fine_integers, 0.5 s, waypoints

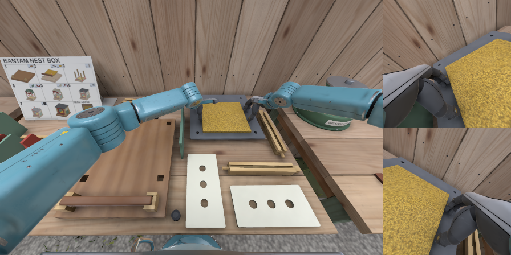R 644 -283 47, 1 21 -98, 99 -12 -1, 60, tips 13 10 124, 23 85 125, 6 85 126. L 645 -41 47, 2 -22 -97, -99 -12 1, 60, tips 13 -9 124, 23 -84 125, 6 -85 126. Base. Head 0 48. Camera 153 0 495, 67 0 -74, 0 -100 0
64437,-28296,4711,-22328,-19829,-2251,5955,1317,1017,12420,2304,8467,12526,581,8477,12580,64485,-4127,4712,22294,-19691,2434,6041,1287,-926,12415,2297,-8395,12522,629,-8539,12576,0,0,0,6,8382

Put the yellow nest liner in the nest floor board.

64416,-27724,6377,-22239,-19844,-2282,6065,1579,828,12416,2413,8394,12534,665,8478,12580,64437,-4750,6382,22199,-19713,2472,5981,1700,-952,12405,2396,-8399,12527,630,-8447,12581,-5,22,-4,3,8382
